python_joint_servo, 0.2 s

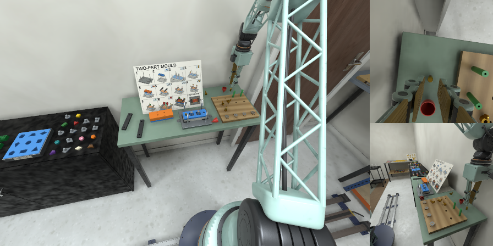R joints 21 53 76 0 51 68, 904 -338 81, 0 0 -100, -100 0 0, 27. Torso joints 161. Camera 56 195 726, 63 -13 -76, -20 -98 0
arm.servo_j([0.370, 0.926, 1.332, 0.004, 0.886, 1.194])
arm.gripper.move(0.027)
torso.move(0.161)

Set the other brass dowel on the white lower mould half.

arm.servo_j([0.368, 0.924, 1.339, 0.002, 0.875, 1.197])
